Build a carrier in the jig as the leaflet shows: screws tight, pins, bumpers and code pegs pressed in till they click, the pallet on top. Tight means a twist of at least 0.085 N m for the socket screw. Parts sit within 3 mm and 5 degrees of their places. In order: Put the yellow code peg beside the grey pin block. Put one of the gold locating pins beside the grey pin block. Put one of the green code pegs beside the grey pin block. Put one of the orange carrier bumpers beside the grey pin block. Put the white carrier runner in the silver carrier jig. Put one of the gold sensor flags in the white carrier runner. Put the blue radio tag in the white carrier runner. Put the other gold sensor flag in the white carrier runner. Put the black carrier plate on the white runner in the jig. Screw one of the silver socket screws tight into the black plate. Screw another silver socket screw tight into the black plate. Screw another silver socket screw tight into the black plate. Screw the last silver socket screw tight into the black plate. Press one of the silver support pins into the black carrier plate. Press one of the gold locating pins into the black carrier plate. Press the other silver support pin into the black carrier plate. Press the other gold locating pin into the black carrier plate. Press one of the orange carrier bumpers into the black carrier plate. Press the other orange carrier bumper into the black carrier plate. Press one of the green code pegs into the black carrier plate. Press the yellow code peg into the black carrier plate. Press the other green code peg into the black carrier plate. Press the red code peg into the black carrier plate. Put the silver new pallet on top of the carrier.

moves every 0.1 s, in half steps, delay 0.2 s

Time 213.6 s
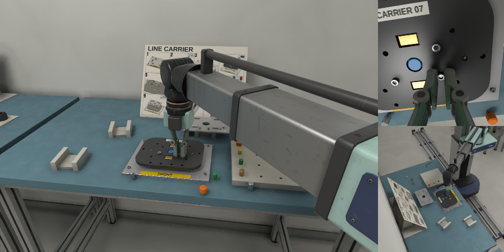C527 R494596397500600500594500466008e506539375

hold
hold
hold
hold
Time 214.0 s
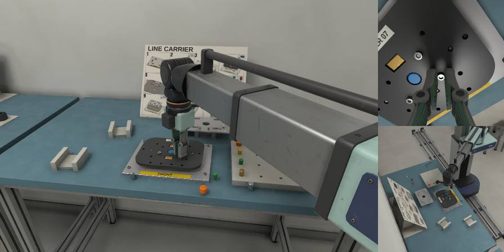C527 R494596397500600500565500424009e506539375

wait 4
R500502500
hold
hold
R500502500500544500500
R500502500500580500500
R500502500500578500500
hold
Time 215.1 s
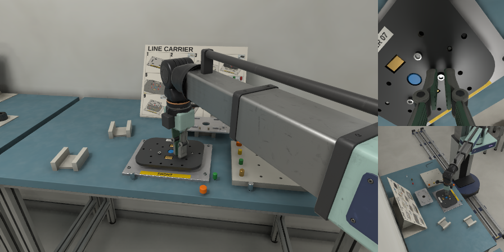C527 R494596397500600500564500423009e506539375

hold
hold
hold
R500502500500542500500
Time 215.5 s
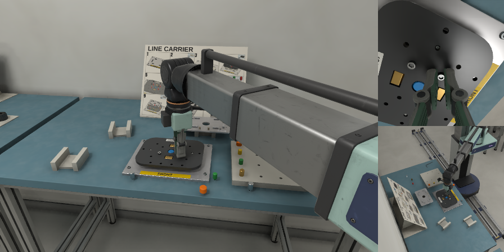C527 R494596397500600500531500405008e506539375

R500502500500578500500
R500502500500578500500
hold
hold
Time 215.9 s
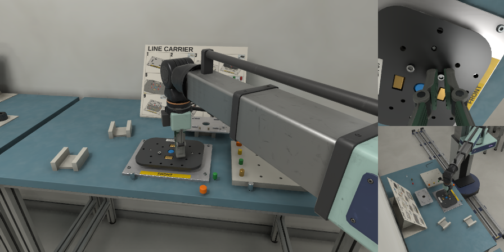C527 R494596397500600500514500401008e506539375

hold
hold
hold
R500502500501544498500
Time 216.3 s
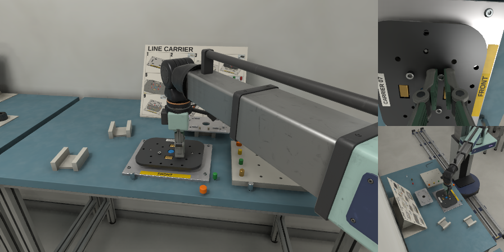C527 R494596397500600500494500400008e506539375

R500502500501580498500
R500500500500578500500
R500500500500546500500
hold
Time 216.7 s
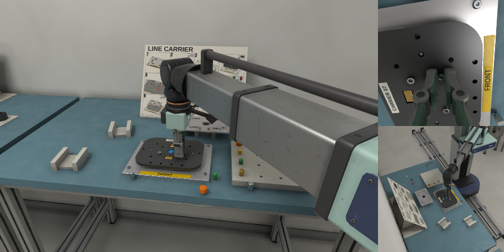C527 R494596397501600500468500405009e506539375

hold
hold
hold
R500500500500542500500
R500500500500578500500
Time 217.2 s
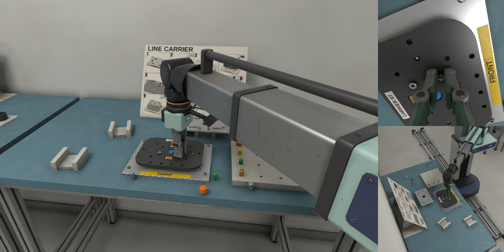C527 R494596397500600500456500410008e506539375

R500500500500578500500
hold
hold
hold
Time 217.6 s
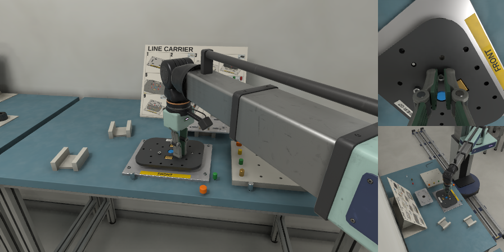C527 R494596397500600500431500428008e506539375

hold
hold
R500500500500500500514
R500500500500500500512
hold
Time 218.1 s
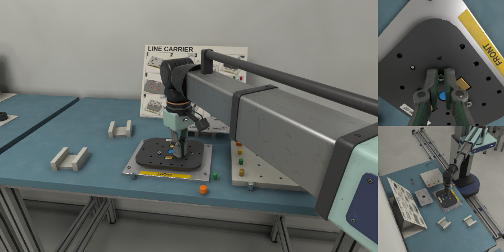C527 R494596397500600500426500433008e506539375

hold
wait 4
R504486502
R509472504500498500500
R528466511500482500500
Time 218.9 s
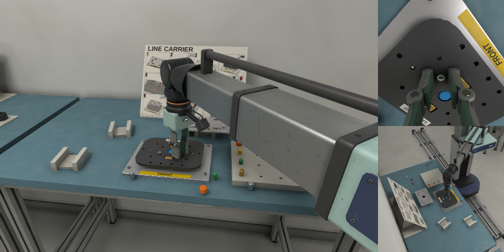C527 R494596397500600500426500433020e506539375

R548470520500464500500
R571480532500440500500
R590488539500424500500
R601494544500414500500
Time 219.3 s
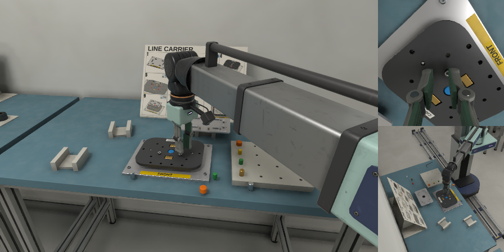C527 R498591399500600500432500427020e509535377

R606498546500410500505
R606498546500408500500
R608500549500408500500
R608500549500408500497
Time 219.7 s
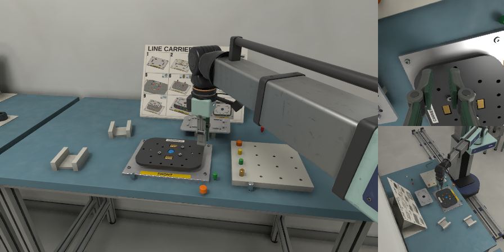C527 R514590406500600500471500404020e523534383

R608500549500408500500
R606500546501408498500
R606500546501408498500
R606500546501408498500
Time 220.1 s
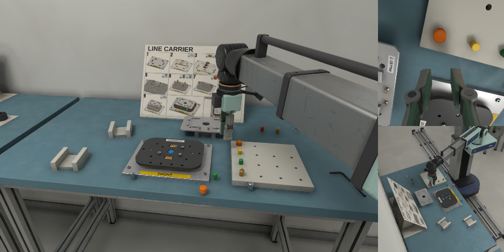C527 R532590414500600500524500403022e539534390

R608500549500408500500
R608500549500408500500
R608500547500408500504
R606500546501408498500
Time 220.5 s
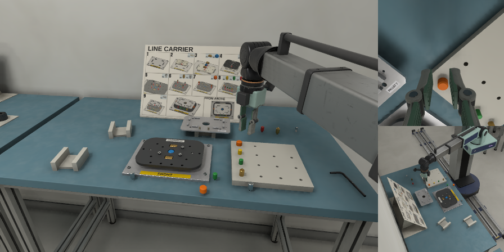C527 R547590421500600500565500424022e554534397

R606500546501408498500
R606500548501408498500
R608500549500408500500
R608500547500408500500
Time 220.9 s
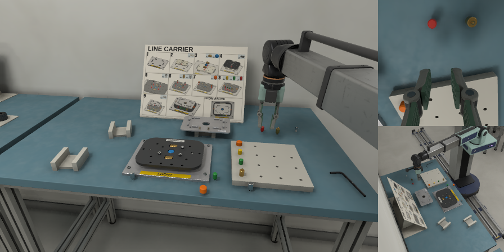C527 R567590430500600500596500473026e569534405

R606502546500408500500
R601508544501412498503
R592516540501420498503
R571524532501434498503
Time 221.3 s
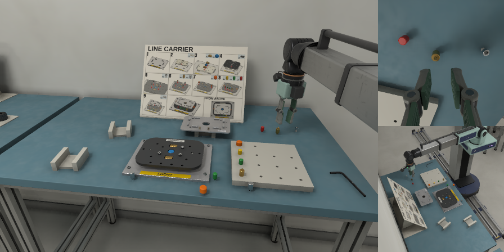C527 R585590438500600500597500526026e585534413

R547528522500450500503
R526520511500470500496
hold
hold
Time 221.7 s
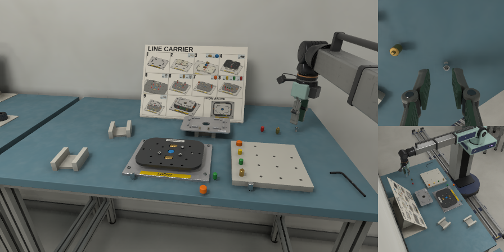C527 R598593444500600500578500562029e596537418

hold
hold
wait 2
R497512501
R497524501498498499500
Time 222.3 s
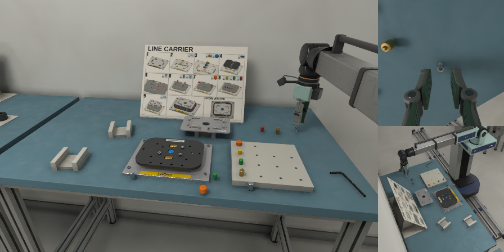C527 R600594444500600500574500567025e598538419

R497532501
R500530500
R500520500
hold
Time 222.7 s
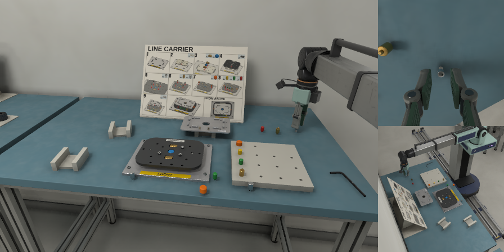C527 R599597444500600500574500567025e597540419

hold
R500500500500500500475
hold
hold
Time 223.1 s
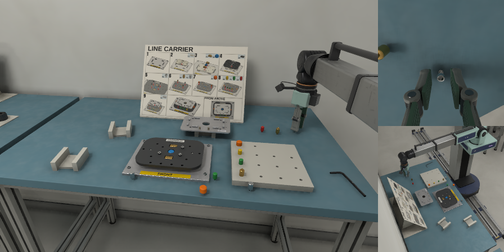C527 R599600444500600499574500567025e597543420

hold
hold
hold
R498484499500498500500
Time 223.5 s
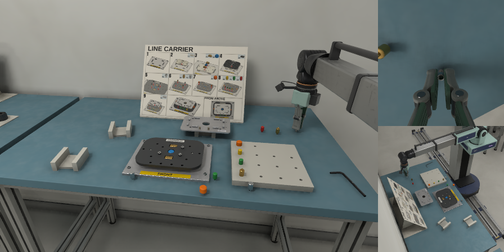C527 R599599444500600499574500567008e597542420

R493464497500494500500
R473442493500476500500
R448436485500456500500
R415448476500436500500
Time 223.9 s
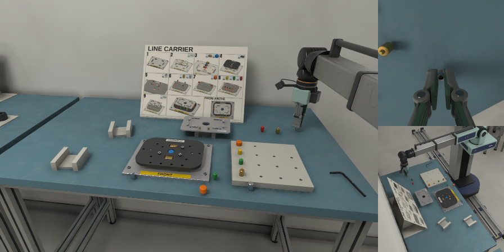C527 R599597444500600499573500568008e597540419

R392464468500424500500
R375482463500418500500
R371492462500416500500
R369498461500416500500
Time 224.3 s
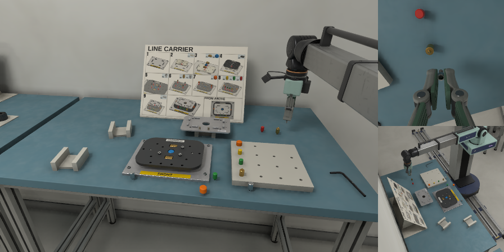C527 R585588440501600500543500590008e586532416

R369500461499416502500
R368500463499416502500
R368500463499416502500
R366500462499416502500
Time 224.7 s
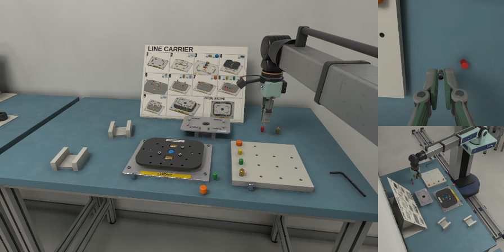C527 R563587433501600500496500600008e567532409

R367500460500416500500
R367500460500416500500
R369500461500416500500
R368500463499416502500
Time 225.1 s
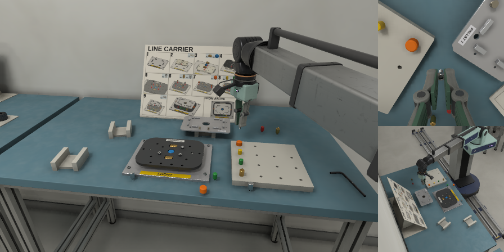C527 R541587427501600500449500586008e548532403

R368500463499416502500
R368500463499416502500
R369500461500416500500
R369502461500416500500
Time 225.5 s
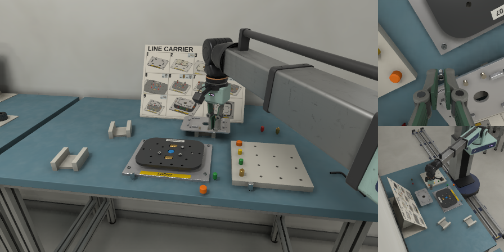C527 R519587421501600500415500552008e529532398

R369502461500416500500
R375504463497420501500
R384506467497426501500
R407512473499440502500
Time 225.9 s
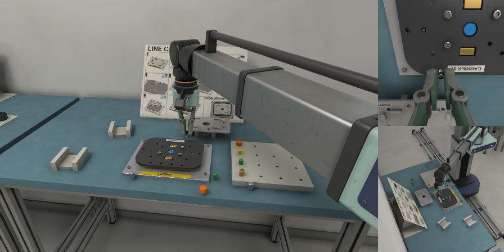C527 R499588415501600500401501512008e509532392

R434516481499454502500
R463514489500472500500
R483508495
R494502498500496500500
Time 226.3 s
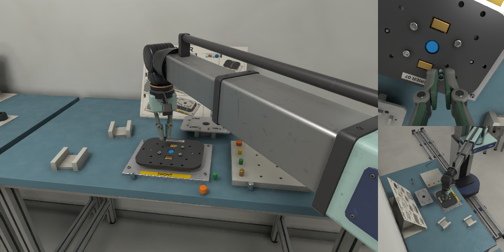C527 R482589410501600500404500472008e495533388

hold
hold
R502508501
R502518501
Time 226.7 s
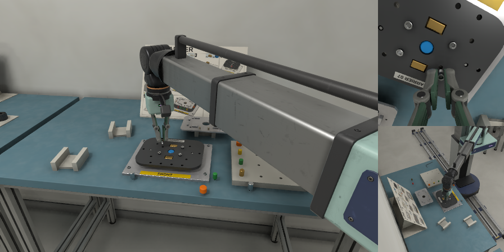C527 R480590409501600500405500469008e493534388

R502522501
R500522500
R500520500
R500518500
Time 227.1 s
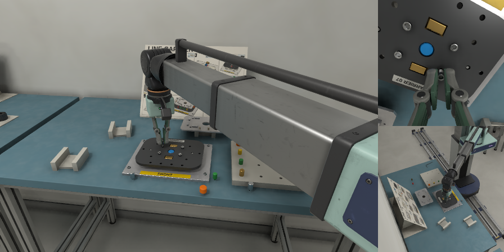C527 R481593409501600500405500469008e493536388

R500512500
hold
hold
R500506500500546500500
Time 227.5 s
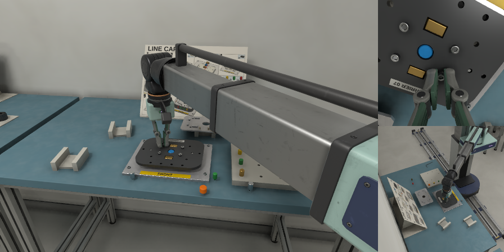C527 R481595410500600500405500469008e493538388

R500506500500594500500
R500504500500630500500
R500504500500642500500
R500504500500646500500
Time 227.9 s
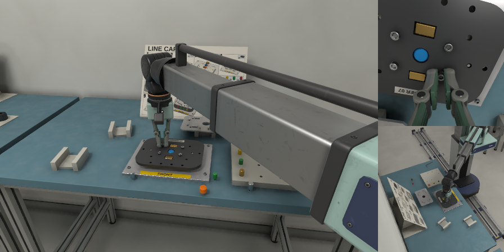C527 R481595410500600500400500499008e493538388

R500504500500648500500
R500504500500648500500
R500504500500646500500
R500504500500646500500
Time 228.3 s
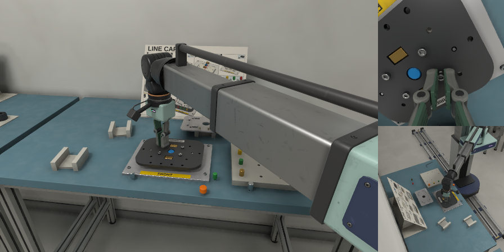C527 R481595410500600500431500573008e493538388

R500504500500646500500
R500504500500648500500
R500504500500648500500
R500504500500648500500
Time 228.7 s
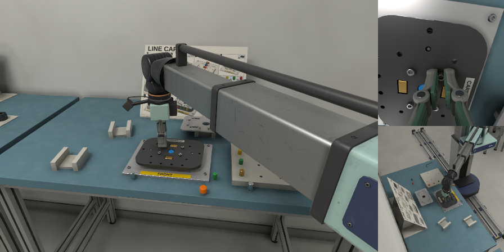C527 R481595410500600500497500600008e493538388

R500504500500646500500
R500504500500646500500
R500504500500646500500
R500504500500648500500
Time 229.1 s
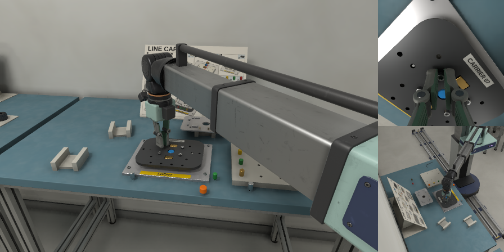C527 R481595410500600500579500561008e493538388

R500504500500648500500
R500504500500646500500
R500504500500646500500
R500504500500646500500
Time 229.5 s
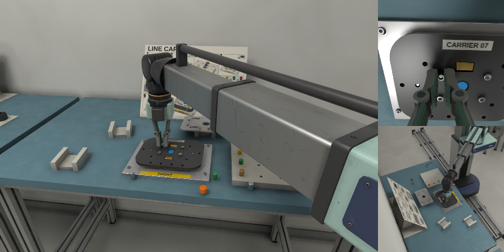C527 R481595410500600500600500492008e493538388

R500504500500648500500
R500504500500648500500
R500504500500648500500
R500504500500646500500
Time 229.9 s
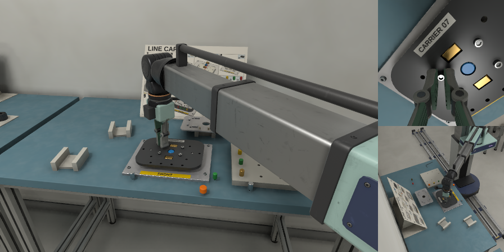C527 R481595410500600500561500421008e493538388

R500504500500646500500
R500504500500646500500
R500504500500640500500
R500504500500600500500
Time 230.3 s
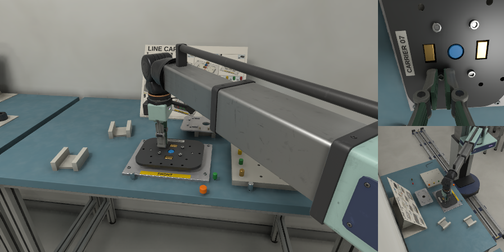C527 R481595410500600500472500404008e493538388

R500504500500556500500
hold
hold
hold
